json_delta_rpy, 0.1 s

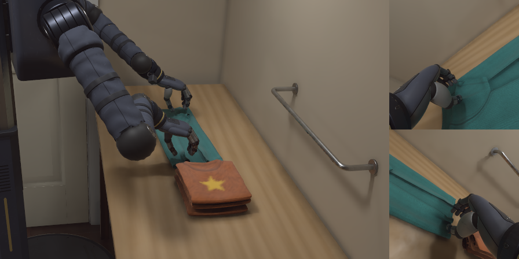R 421 -182 52, 21 -4 -98, 96 -18 21, 32, tips 15 23 124, 21 70 125, 4 70 125, -13 71 122, -28 73 110. L 529 112 56, 20 -4 -98, -96 17 -20, 32, tips 15 -23 125, 21 -70 125, 4 -71 125, -12 -71 121, -28 -73 109. Camera -173 -1479 864, 39 80 -46, 91 -40 7

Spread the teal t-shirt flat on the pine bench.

{"right": {"position": {"x": -0.1, "y": -0.6, "z": -0.1}, "rotation": {"roll": 0.0, "pitch": 0.0, "yaw": -0.3}}, "left": {"position": {"x": -0.3, "y": -1.5, "z": 0.0}}}
